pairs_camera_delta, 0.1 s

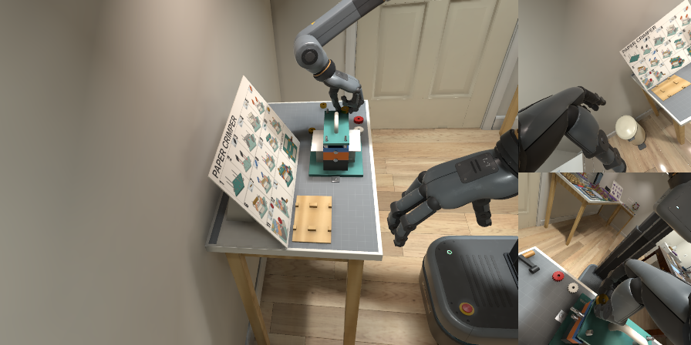R 260 -198 1116, 13 71 70, 99 -2 -17, 19, tips 17 27 124, 25 62 125, 6 63 125, -13 40 66. L 258 68 530, 14 71 69, 99 -4 -16, 96, tips 17 13 122, 29 -106 123, 6 -107 125, -18 -107 121. Base. Camera 1609, -14 -71 -69

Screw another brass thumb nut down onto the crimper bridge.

R: position x=+0 y=+0 z=+0 rotation rx=+1.0 ry=+5.3 rz=+5.2 grip=-16 thumb thumb_x=+2 thumb_y=+16 thumb_z=-4 index index_x=+0 index_y=-6 index_z=-2 middle middle_x=+0 middle_y=-5 middle_z=-3 ring ring_x=+0 ring_y=+0 ring_z=-3 | L: position x=+0 y=+0 z=+0 | base forward=+0 left=+0 turn_left=+0.0
